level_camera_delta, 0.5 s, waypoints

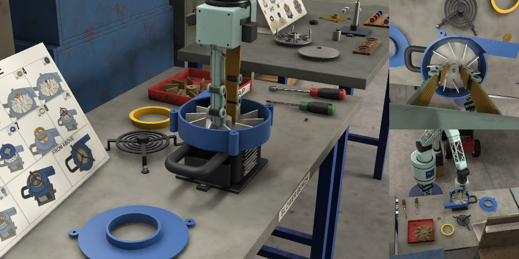R 66 469 1150, 0 100 0, 47 0 88, 44. Base. Camera 603, 0 40 92, 100 0 0

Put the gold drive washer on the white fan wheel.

R498449538500505500506 B500500500
